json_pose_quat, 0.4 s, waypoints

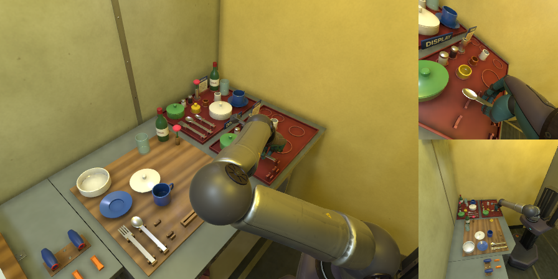R 333 -336 42, 1 -3 -100, -30 -95 3, 7, tips 15 34 124, 24 56 126, 6 57 125, -10 42 56, -22 42 51. Base. Camera 256 357 707, 29 -69 -67, -92 -40 1
{"arm": {"position": [0.333, -0.336, 0.042], "rotation": [0.015, 0.988, -0.154, 0.007], "gripper": 0.007, "thumb": [0.015, 0.034, 0.124], "index": [0.024, 0.056, 0.126], "middle": [0.006, 0.057, 0.125], "ring": [-0.010, 0.042, 0.056], "little": [-0.022, 0.042, 0.051]}, "base": [0.000, 0.000, 0.000]}

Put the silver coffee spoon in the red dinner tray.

{"arm": {"position": [0.324, -0.355, 0.031], "rotation": [0.018, 0.988, -0.154, 0.008], "gripper": 0.000, "thumb": [0.016, 0.049, 0.120], "index": [0.022, 0.047, 0.123], "middle": [0.006, 0.051, 0.122], "ring": [-0.010, 0.041, 0.056], "little": [-0.021, 0.041, 0.051]}}
